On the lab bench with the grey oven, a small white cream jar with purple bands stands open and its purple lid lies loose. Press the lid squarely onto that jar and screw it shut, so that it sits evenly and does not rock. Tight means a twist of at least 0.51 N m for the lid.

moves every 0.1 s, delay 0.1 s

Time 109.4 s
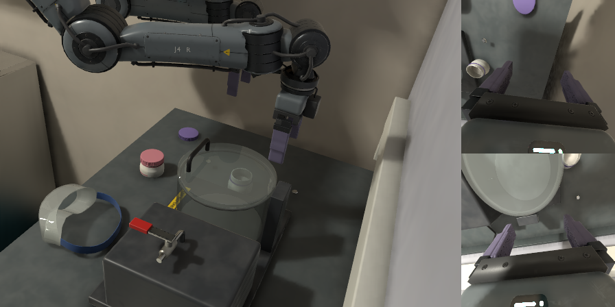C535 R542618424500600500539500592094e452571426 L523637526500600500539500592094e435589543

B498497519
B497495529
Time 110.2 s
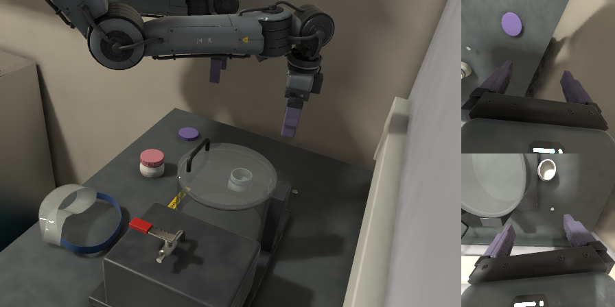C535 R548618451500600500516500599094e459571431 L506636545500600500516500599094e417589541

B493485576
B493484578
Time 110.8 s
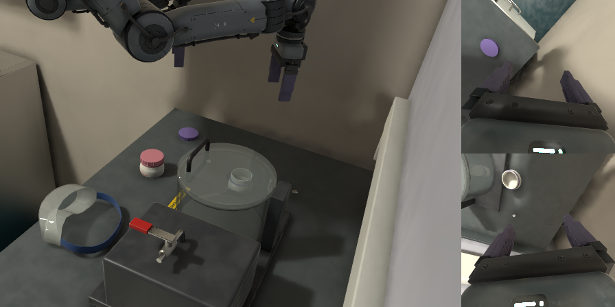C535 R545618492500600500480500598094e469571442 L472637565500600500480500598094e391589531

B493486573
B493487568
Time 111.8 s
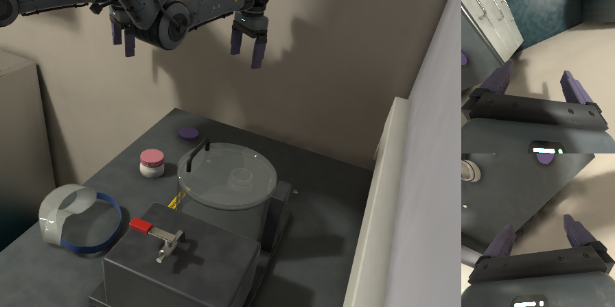C535 R526618532500600500445500583094e474571458 L430637572500600500445500583094e367589508

hold
hold
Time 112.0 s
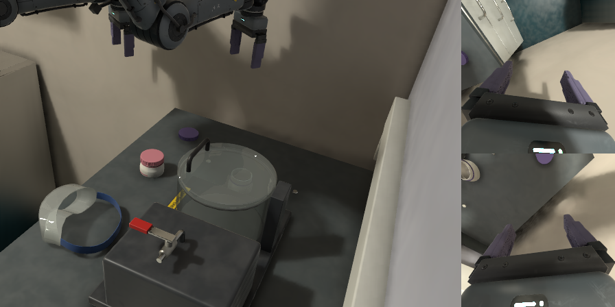C535 R525618532500600500445500583094e474571458 L430637572500600500445500583094e367589508

hold
R502506492499507500500 L508495493501500497500
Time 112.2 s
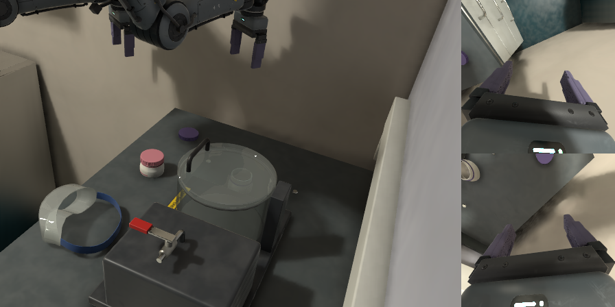C535 R525618532500600500445500583094e474571458 L430637572500600500445500583094e367589508

R505512483498516500500 L517490484503501493500
R507517472496530501500 L525488473506502487500
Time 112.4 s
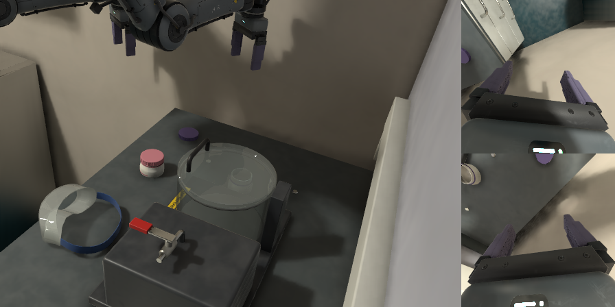C535 R526620530500600499451501587094e474572457 L433635571503600501445501583094e367589507

R506520467495542501500 L530487467508502482500
R505523461494548499500 L532489462510502480500
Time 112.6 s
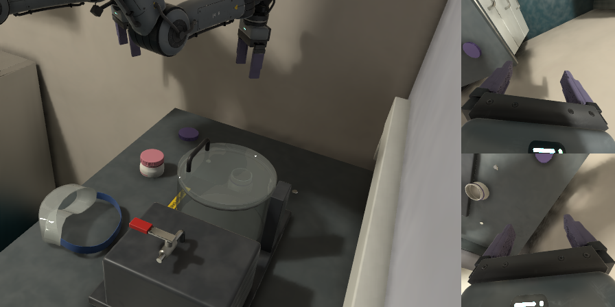C535 R528623523498600496476504597094e475573454 L439632564514599507446502584094e364588503

R504523458493549498500 L532492458510502479500
R503523458493548497500 L530497454510503479500
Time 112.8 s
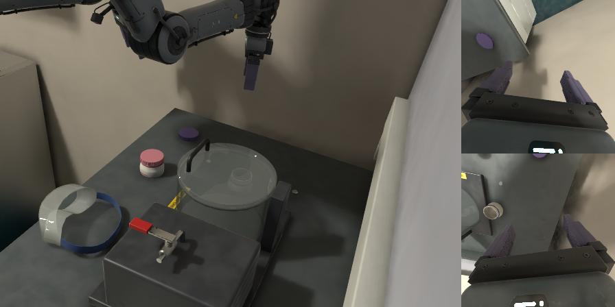C535 R529630512497600491522510597094e475577447 L448630553532593516448503586094e351584501

R502523457493548497500 L527502451510503479500e458489540
R501524458493548496500 L521508452510502479500e475491515
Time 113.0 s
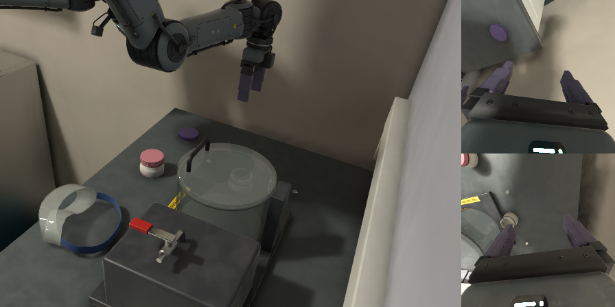C535 R530634505496599488548513587094e476578445 L453630546543588521450504587094e345583507

R501524457491548494500 L518511450510502479500
R500525457491548493500 L515515451511502480500
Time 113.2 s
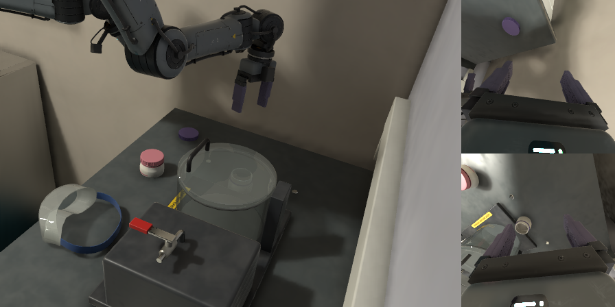C535 R530639496494599484577515562094e476580440 L458632535556578527452505588094e340581510

R499526459491547493500 L513517454512502480500
R499528461490547492500 L511519454512502479500
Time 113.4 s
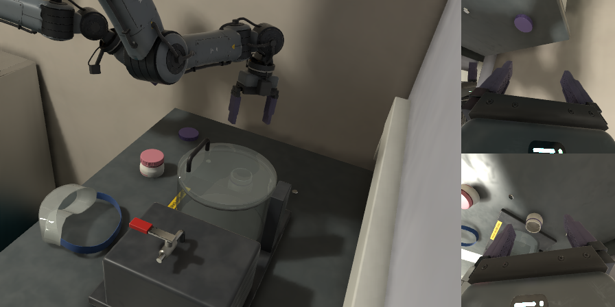C535 R531645486493598480595513529094e476581436 L461635525567566532454504589094e338580506

R498528465490545491500 L509520456511501479500
R498526471493533493500 L506520461511501480500
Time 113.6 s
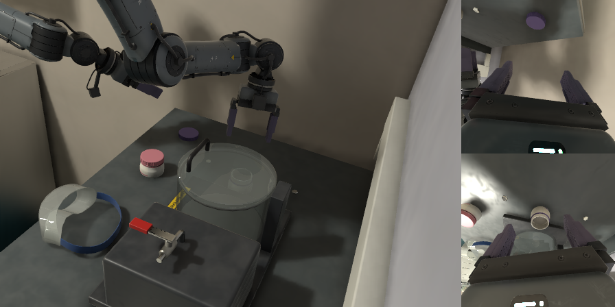C535 R530652476491596475599505485094e476581434 L464640513579548538455503589094e341580500

R498524477496520495500 L504518467511501481500
R498522484498509497500 L503514474509501485500
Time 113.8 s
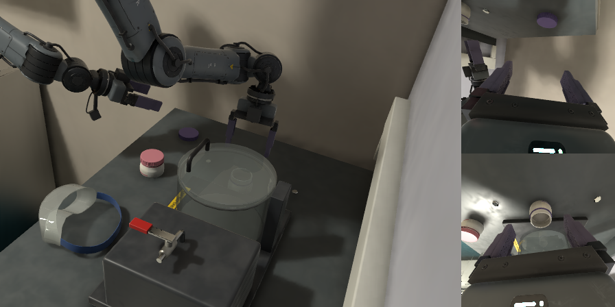C535 R530657472490596473596502471094e475582434 L465644507584537540456501590094e343580498

R497518490499502499500 L501511480505501491500
R498510496 L500506489502501496500
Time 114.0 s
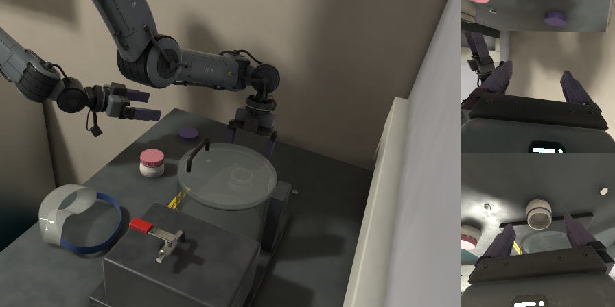C535 R529662468490596473594500466094e472582435 L466647500587525542457500590094e349582493

hold
L501500501
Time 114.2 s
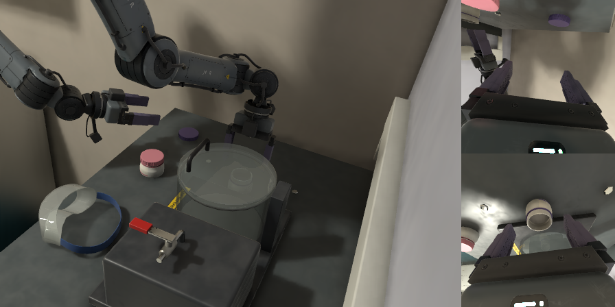C535 R529663468490596473594500466094e472582436 L466647500588524542457500590094e350582493

hold
R500502499
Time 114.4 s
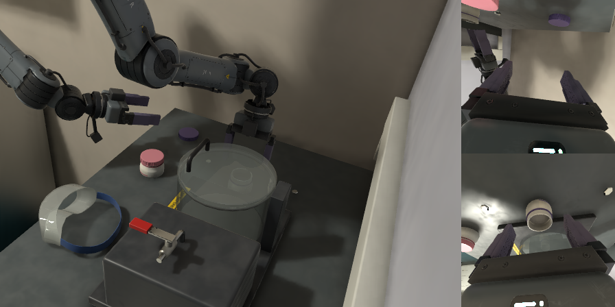C535 R529663468490596473594500467094e472582436 L466647500588524541457500590094e350582493

R500510496
R498518492500500500491
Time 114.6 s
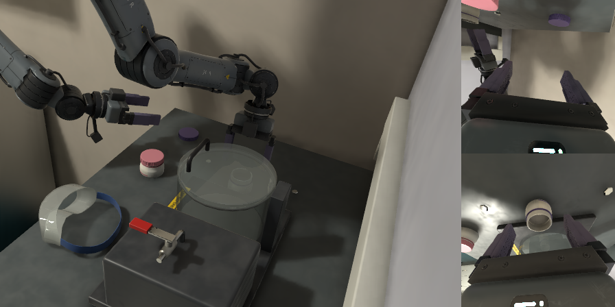C535 R529664468491596473594500467094e472582436 L466647500588524541457500590094e350582493

R497522491
R497523492
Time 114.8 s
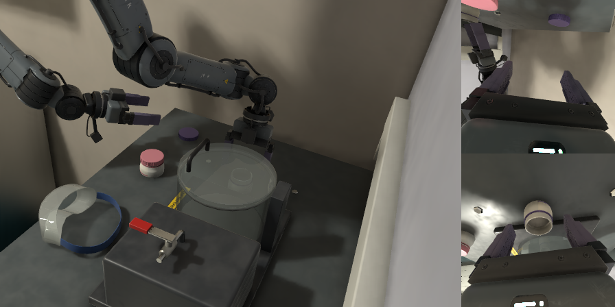C535 R529668466490596473594500467094e471582437 L466647500588524541457500590094e350582493

R498519494500500500500
R499514496500500500460
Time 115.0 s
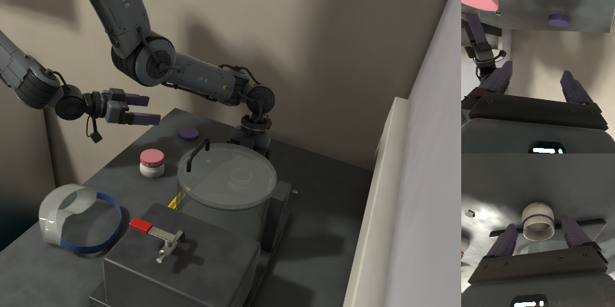C535 R528674464490596472594500466085e470582439 L466647500588524541457500590094e350582493

R499508498500500500460
R499504499500500500460
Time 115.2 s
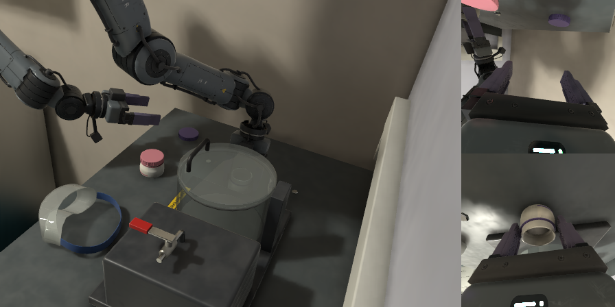C535 R528676463490596472594500466063e470582440 L466647500588524541457500590094e350582493

R500502500500500500490
R500502500500500500490
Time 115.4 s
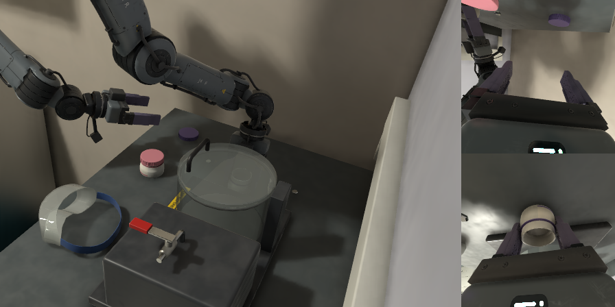C535 R528676463490596472594500466062e470582440 L466647500588524541457500590094e350582493

R500502499500500500490
R499502499
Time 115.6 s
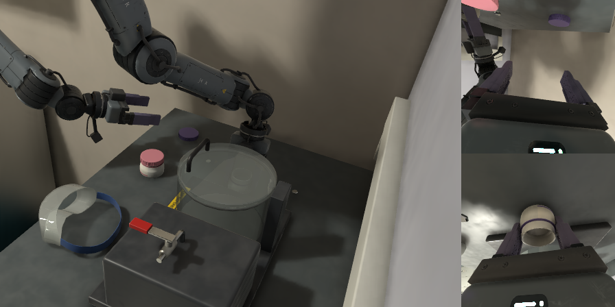C535 R528676463490596472594500466062e470582440 L466647500588524541457500590094e350582493

hold
hold
hold
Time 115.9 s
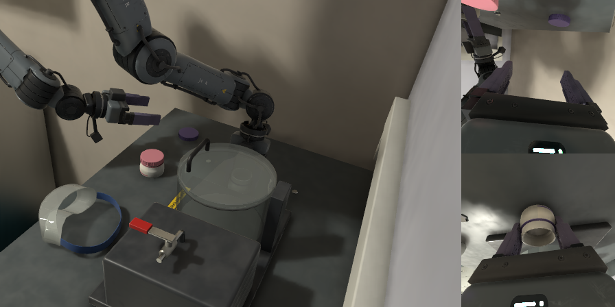C535 R528676463490596472594500466062e470582440 L466647500588524541457500590094e350582493

R498498509500496500500
R497494519500491500500
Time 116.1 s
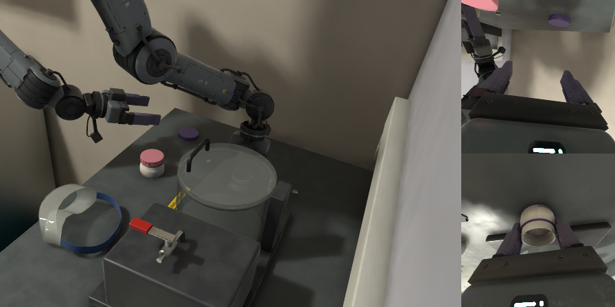C535 R528676463490596472594500466062e470582440 L466647500588524541457500590094e350582493

R497492531500484500500
R497493537500478500500 L500500500
